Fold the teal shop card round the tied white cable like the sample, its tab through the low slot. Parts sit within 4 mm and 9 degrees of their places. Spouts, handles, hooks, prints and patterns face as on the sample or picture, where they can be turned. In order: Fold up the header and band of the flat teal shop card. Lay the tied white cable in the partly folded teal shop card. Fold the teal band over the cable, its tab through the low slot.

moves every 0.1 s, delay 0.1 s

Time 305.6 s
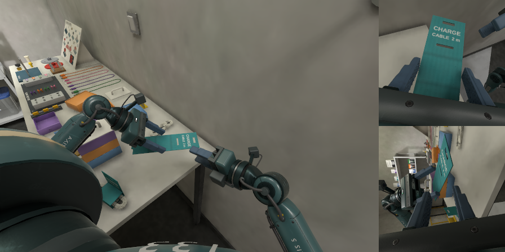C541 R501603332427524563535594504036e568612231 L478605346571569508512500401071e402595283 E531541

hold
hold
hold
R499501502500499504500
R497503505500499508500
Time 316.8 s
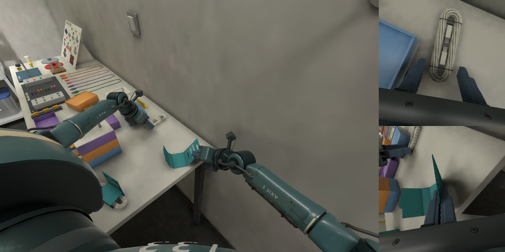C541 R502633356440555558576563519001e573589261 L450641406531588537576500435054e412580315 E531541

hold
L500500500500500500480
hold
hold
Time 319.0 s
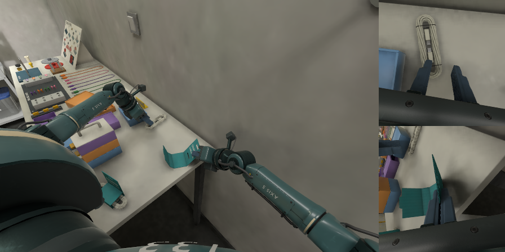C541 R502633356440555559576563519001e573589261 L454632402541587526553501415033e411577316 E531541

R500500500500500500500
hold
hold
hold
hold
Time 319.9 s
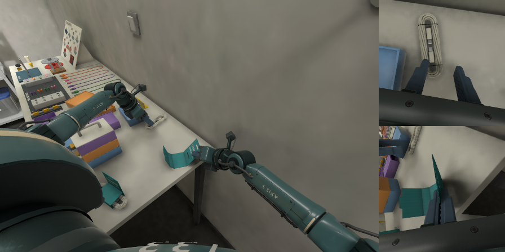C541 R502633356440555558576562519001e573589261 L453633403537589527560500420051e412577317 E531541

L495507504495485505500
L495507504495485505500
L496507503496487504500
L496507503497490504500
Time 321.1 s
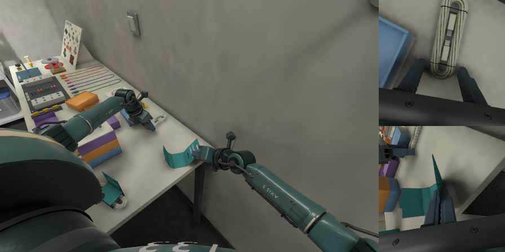C541 R502633356440555558576562519001e573589261 L451643405521594527578500438055e417579319 E531541

hold
hold
hold
hold
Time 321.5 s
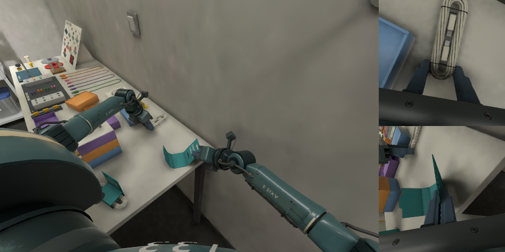C541 R502633356440555558576562519001e573589261 L451643405521594527578500438040e418579319 E531541

L500501500500500500492
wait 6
L500493500500504500500
L501485500500508500500
L503477499500513500500
L506476495500517500500
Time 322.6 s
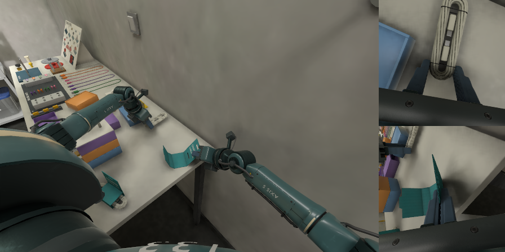C541 R502633356440555558576562519001e573589261 L451638405524594525571500430040e416577320 E531541

L509483492500519500500
L512490491500520500500
L513495489500520500500
L513495489500520500500
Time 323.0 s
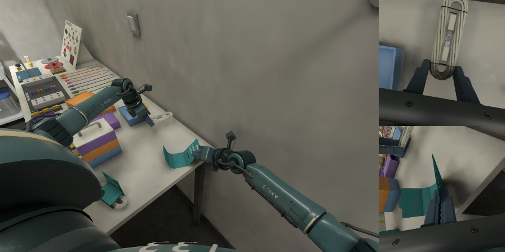C541 R502633356440555558576562519001e573589261 L456632401530594517549500413040e415575321 E531541

L512496489500519500500
L513496489500519500500
L513496489500520500500
L513495489500520500500
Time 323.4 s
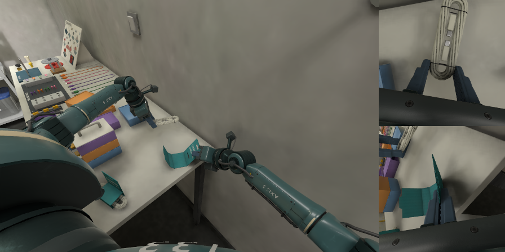C541 R502633356440555558576562519001e573589261 L461630396533594508523501403040e416575322 E531541

L512495489500519500500
L512495488500519500500
L512495488499519500500
L512496489499520500500
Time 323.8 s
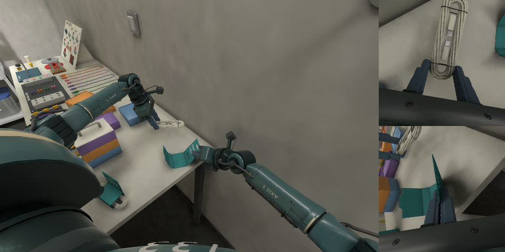C541 R502633356440555558576562519001e573589261 L466628391534594498495500400040e418574323 E531541

L512495490500520500500
L512496489500519500500
L512495488500519500500
L511496488500519500500
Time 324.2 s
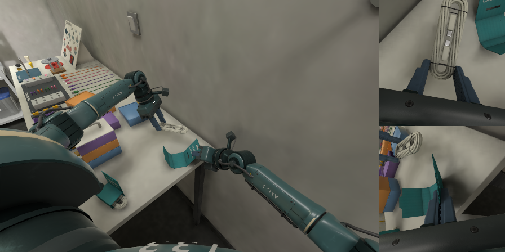C541 R502633356440555558576562519001e573589261 L471626387532594489467500406040e421574325 E531541

L511495489500520500500
L511495489500520500500
L512495489500519500500
L511496489500519500500
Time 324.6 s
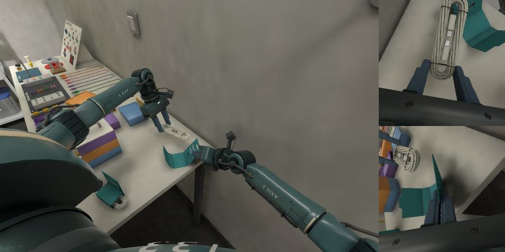C541 R502633356440555558576562519001e573589261 L476624382528594480442500419040e425573327 E531541

L511496489500520500500e512502504
L511495490500520500500
L511495489500519500500
L510495489500519501500
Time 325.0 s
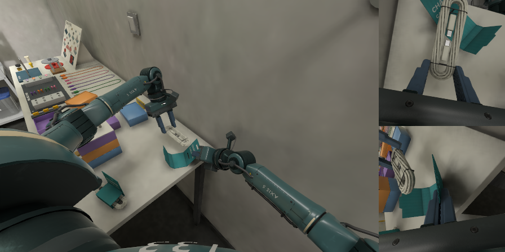C541 R502633356440555558576562519001e573589261 L481622377520594473419500441040e429573328 E531541

L510496489500519501500
L511497490500520500500
L511506489500519500500
L509516489499518500500
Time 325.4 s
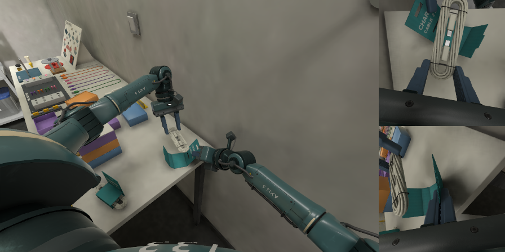C541 R502633356440555558576562519001e573589261 L484622373513594469407500462040e433573330 E531541

L506529491499513500500
L503536494500508500500
L501533496
L501522497500502500500
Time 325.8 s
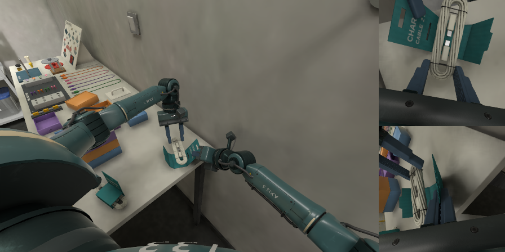C541 R502633356440555558576562519001e573589261 L486634369508594467403500476040e436577329 E531541

L500511499
hold
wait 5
L500499500
hold
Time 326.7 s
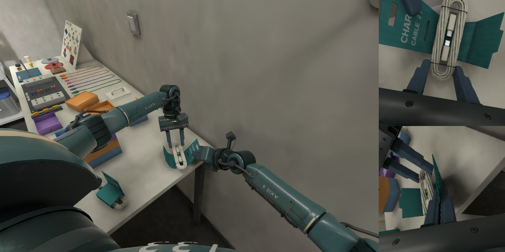C541 R502633356440555558576562519001e573589261 L486637369508594467403499476040e436578328 E531541

hold
hold
L500506498500501500500
L500511496500502500500
L500513496
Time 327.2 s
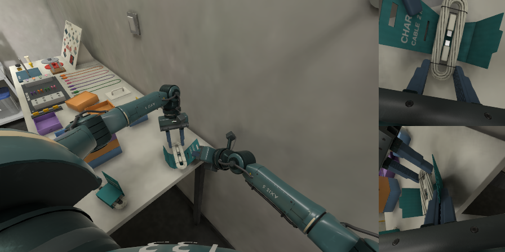C541 R502633356440555558576562519001e573589261 L486638369507594467403499477040e436579328 E531541

L500511499
L500507500
hold
hold
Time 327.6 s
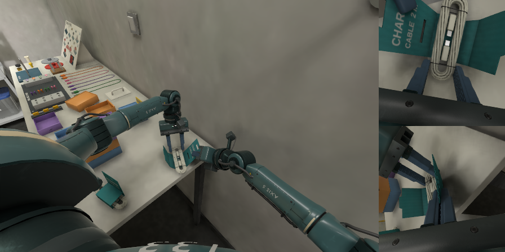C541 R502633356440555558576562519001e573589261 L486642368507594466402499478040e437580328 E531541

hold
hold
L501501500
L501503500
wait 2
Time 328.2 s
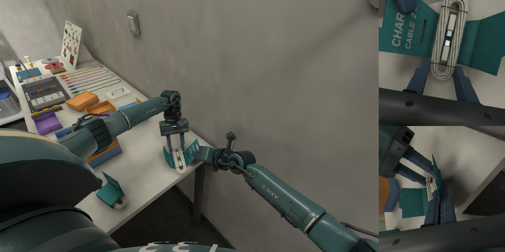C541 R502633356440555558576562519001e573589261 L486643368507594466402499478040e437580328 E531541

hold
L500501501501500500510
L500501501501500500507
hold
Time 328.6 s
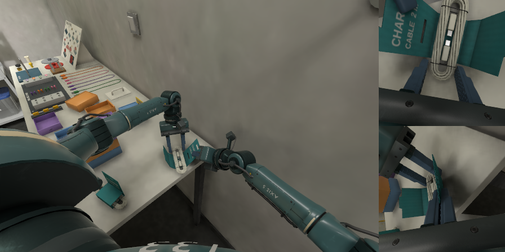C541 R502633356440555558576562519001e573589261 L486643368507594467402500478049e437580327 E531541

hold
L499497504
L498491510
L493486514498499498460
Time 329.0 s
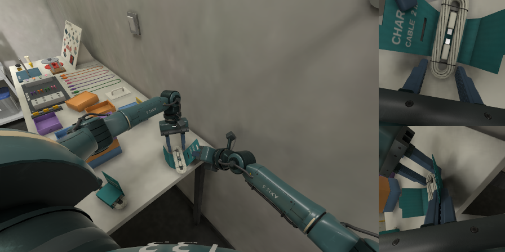C541 R502633356440555558576562519001e573589261 L486641370507594467402500478047e438579328 E531541

L486484513494496497460
L480486507491492496462
L479492499488490495500
L478496494487490494500
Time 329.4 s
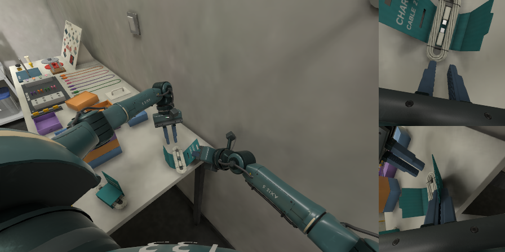C541 R502633356440555558576562519001e573589261 L478636372518588455406502467007e437576330 E531541

L477497492487490494500
L477497492487490495500
L478497492487490495500
L481497490487489495500
